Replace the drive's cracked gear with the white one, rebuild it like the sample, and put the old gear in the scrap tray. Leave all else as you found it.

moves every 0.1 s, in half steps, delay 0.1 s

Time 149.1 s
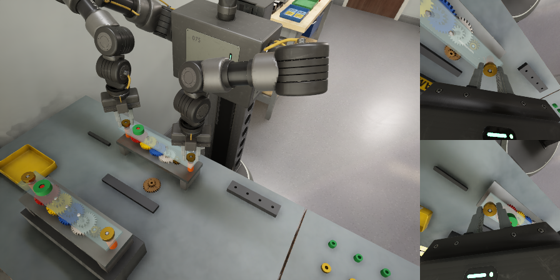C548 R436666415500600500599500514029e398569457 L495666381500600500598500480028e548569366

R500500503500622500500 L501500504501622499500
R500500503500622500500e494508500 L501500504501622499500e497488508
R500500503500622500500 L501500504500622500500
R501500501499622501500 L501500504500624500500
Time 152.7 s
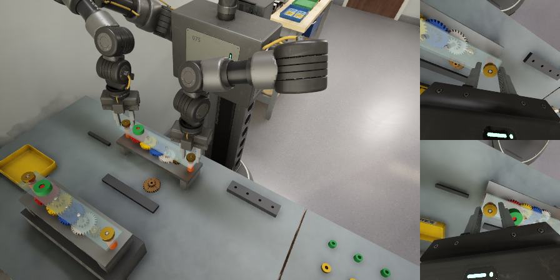C548 R436666415500600500596500528037e399568457 L495666382500600500600500494037e548570365

R501500501500380500500e507488502 L500500500500380500500
R501500501500380500500 L500500500500380500500
R500498500500380500500 L500500500500380500500
R500498500501380499500e508488503 L500500500500380500500e500506497
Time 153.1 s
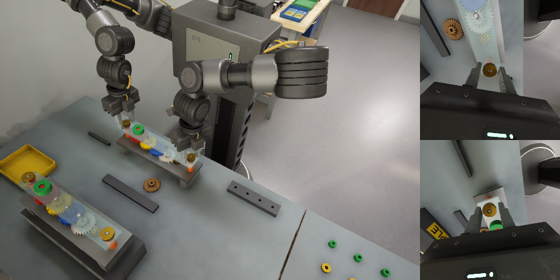C548 R436666416500600500541500591037e400566457 L495666382500600500569500572037e549573363

R500500500501380499500 L500500500499380499500
R499500501500382500500 L500498500499382499500
R500500500500390500500e510490502 L499500501500390500500
R500500500500426500500 L500500500500426500500
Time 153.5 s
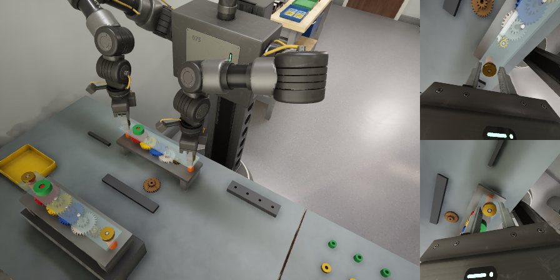C548 R436666416500600500459500591037e402564457 L495666382500600500492500600037e549574363

hold
R500500500500496500500 L501498501500496500500
hold
L500500500
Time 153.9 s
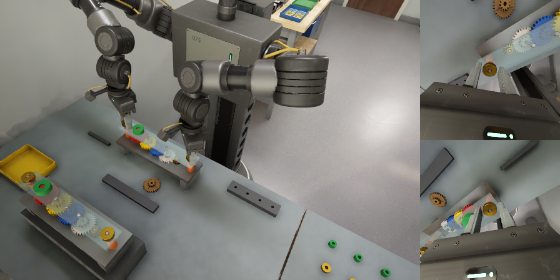C548 R436666415500600500440500580037e403563457 L495666382500600500470500595037e549575363

R500500500500500500463 L500500500500500500463
hold
L500500500
hold
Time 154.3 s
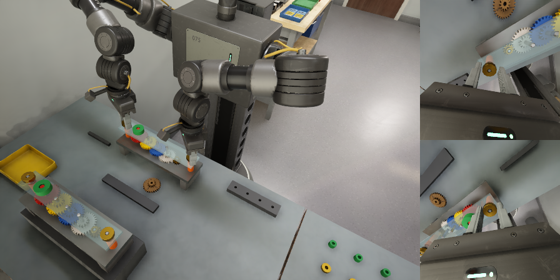C548 R436666415500600500440500580029e403563457 L495666382500600500470500595029e549575363

hold
hold
R501500501500508500500 L500500503500508500500
R501500501500550500500 L500500503501550501500e499494504
R501500501500594500500 L500500503501594501500
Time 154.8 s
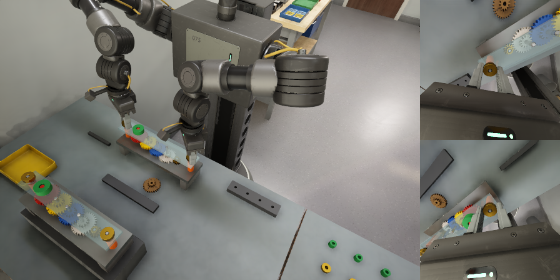C548 R436666415500600500444500583029e403563457 L495666382500600500475500597028e549575363

R501500501500618500500 L500500503500618500500
R501500501500622500500e493508498 L500500503501622499500e497490506
R501500501500624500500 L500500503501624499500
R501500501500624500500 L500500503501626499500e498488507
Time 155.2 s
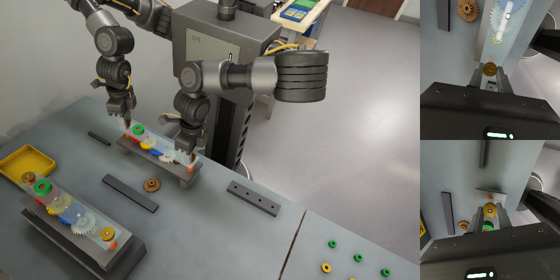C548 R436666415500600500523500597029e401565457 L495666382500600499553500585028e549573364

R501500501500624500500 L500500503503626500500
R501500501500622500500e492508500 L500500503501624499500e498488507
R501500501500622500500 L500500503501622499500
R501500501500624500500 L500500503500624500500
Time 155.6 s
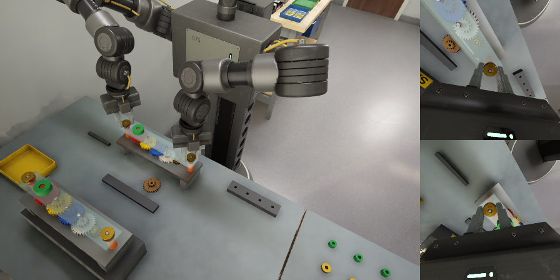C548 R436666415500600500590500544029e399567457 L495666381500600500599500512028e549571365

R501500501500624500500e493508498 L500500503501624499500e497488508
R501500501500624500500 L501500504501624499500
R501500501500622500500 L501500504500622500500
R501500501500624500500e493510498 L501500504500624500500e497490508
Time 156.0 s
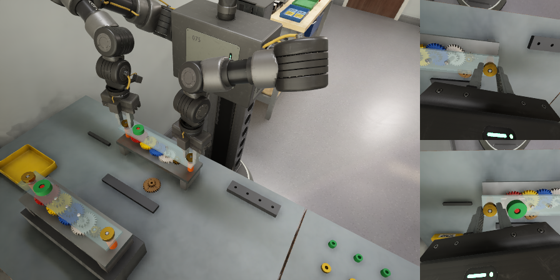C548 R436666415500600500591500460029e398569457 L495666382500600500573500432028e548568366

R500500503500626500500 L501500504500624500500
R500500503500624500500 L501500504500624500500
R500500503500624500500e496508499 L500500503501624499500e497490508
R501500501500624500500 L501500501501624499500
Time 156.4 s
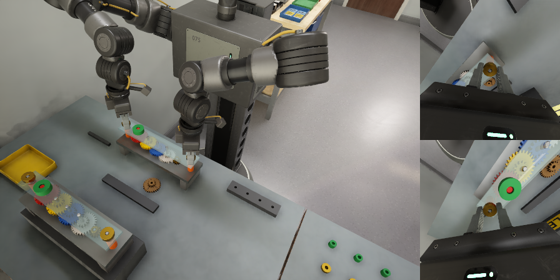C548 R436666415500600500516500401029e396572456 L494666382500600500483500402028e548566368

R501500501500624500500 L501500501500624500500
R501500501500618500500 L501500501500618500500e497488508
R501500501500592500500 L501500501500592500500
R501500501500556500500 L501500501500556500500
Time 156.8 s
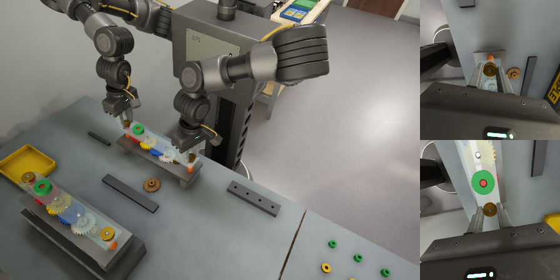C548 R436666415500600500446500416029e395574456 L495666382500600500421500438028e547565369

R501498501500528500500 L501500501501528499500
R501498501500510500500
L501500501500504500500
hold
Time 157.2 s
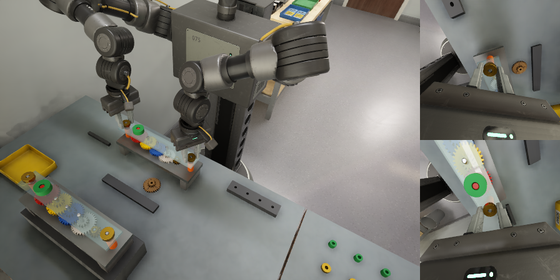C548 R436666415500600500432500427029e395575456 L495666382500600500412500453028e547564369

hold
R501498501500518500500
R501498501500534500500e503496500
R501500501500500500500 L501500501500500500500
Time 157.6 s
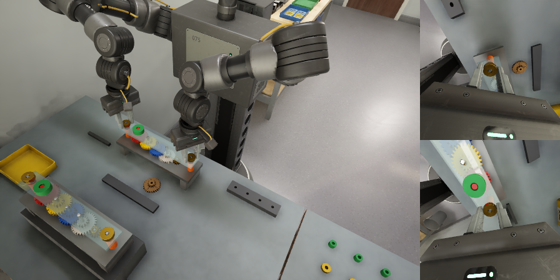C548 R436666415500600500424500435029e395575456 L495666382500600500412500453028e547564369

hold
hold
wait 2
R501498501500498500540 L501500501500500500514
R501498501500498500540 L501500501500500500511
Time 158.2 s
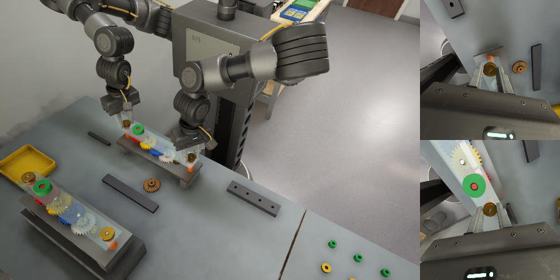C548 R436666415500600500429500430029e395574456 L495666382500600500412500453028e547564369

R501498501500500500540
R500500500500500500531
hold
hold
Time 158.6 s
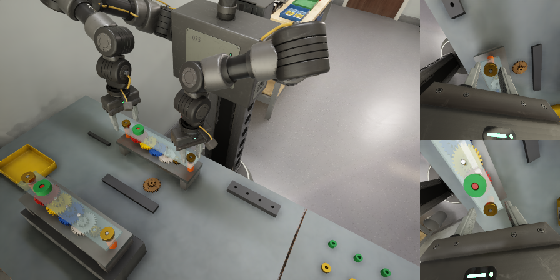C548 R436666416500600500429500429069e395574456 L495666382500600500412500453039e547564369

hold
R500488500 L500488500
R501472501 L500470500
R504460496500494500500 L504462496
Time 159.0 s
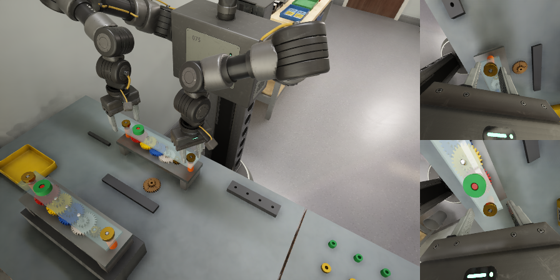C548 R436666415500600500429500429074e395574456 L495665382500600500412500453039e547564370

R510458487500482500500 L516468490
R522472468500458500500 L534476475
R535490444500432500500 L553482457
R547504427500414500500 L570484443
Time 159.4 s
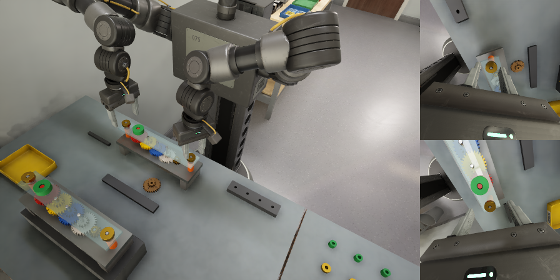C548 R439658411500600500445500416074e401569454 L499658379500600500412500453039e557560370

R551508420500404500500 L580482436
R551510420499400501500e579496444 L580482439e591512488
R550510422499398501500e586496448 L576480443e585516490
R550510422499398499500e589498451 L563484453e567510497
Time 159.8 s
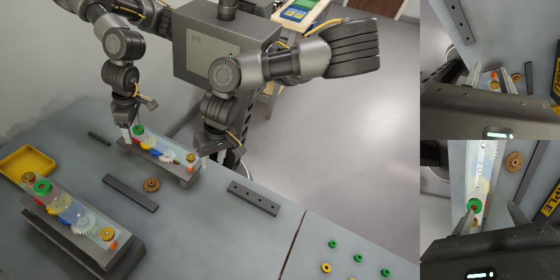C548 R448659397500600501501501400074e412570444 L513655367499600500412499453039e571561368

R551510420499398499500 L549488464
R548520423497404500500 L529494478
R544538430497412500500
R531566448500434500500
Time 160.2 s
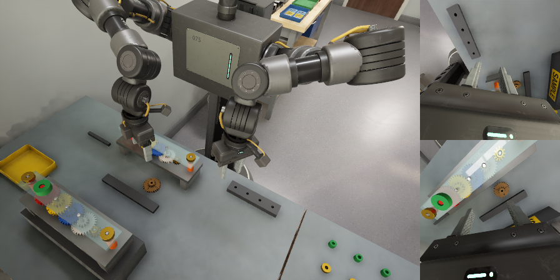C548 R459663379500600501572500431074e435572432 L524653359499600500412499453039e582562368

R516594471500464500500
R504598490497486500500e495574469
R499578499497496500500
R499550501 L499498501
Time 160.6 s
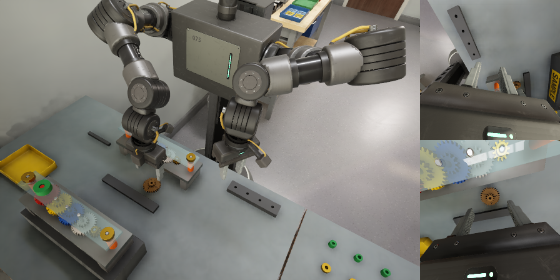C548 R463678373500600501587500450074e438582426 L524653359500600500412500453039e582562368

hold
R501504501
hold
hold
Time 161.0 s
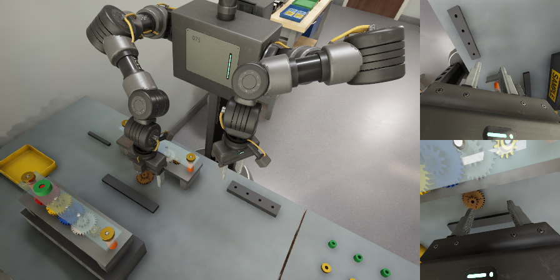C548 R463685373500600500587500450074e437587425 L524652359500600500412500453039e582562368

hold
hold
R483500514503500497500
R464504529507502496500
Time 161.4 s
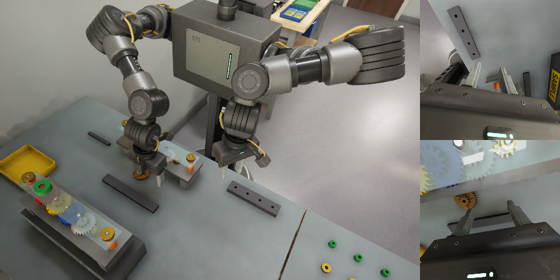C548 R463685374500600500587500450074e436587425 L524653359500600500412500453039e582562368

R445508541511502495500
R443514547513500493500
R460530539509500495500
R485544525
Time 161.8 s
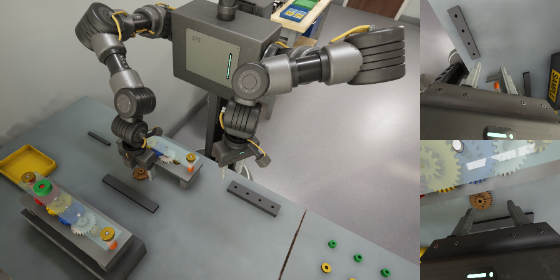C548 R452687382504600507587500450074e425588428 L523652359500600500412500453039e582562368

R501542513
R503530506
R501514501
hold
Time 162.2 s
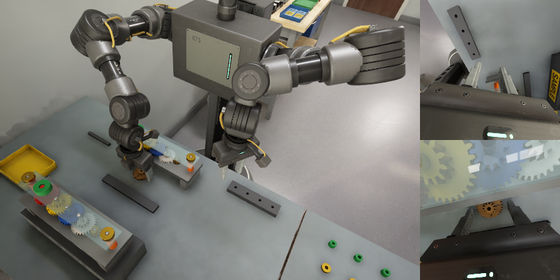C548 R452694384505600508586500450074e423592428 L524653359500600500412500453039e582562368

hold
hold
R500500500500500500460
R500500500500500500460
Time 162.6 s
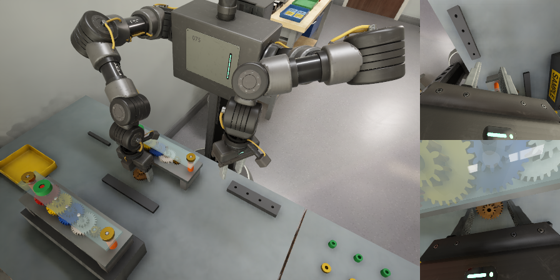C548 R452695384505600508586500450074e423593427 L524652359500600500412500453039e582562368

R500500500500500500460
R500500500500500500460
R500500500500500500490
R499500501500500500490
R499500501500500500490
hold
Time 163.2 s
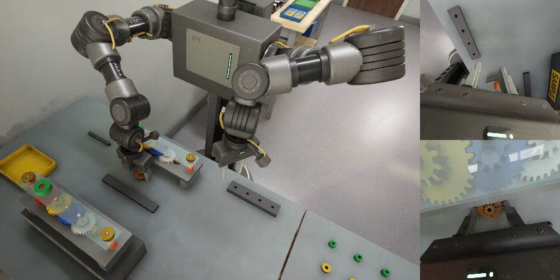C548 R452695384505600508586500450058e423593427 L524652359500600500412500453039e582562368

R500500500
hold
hold
R493480493
R478462485
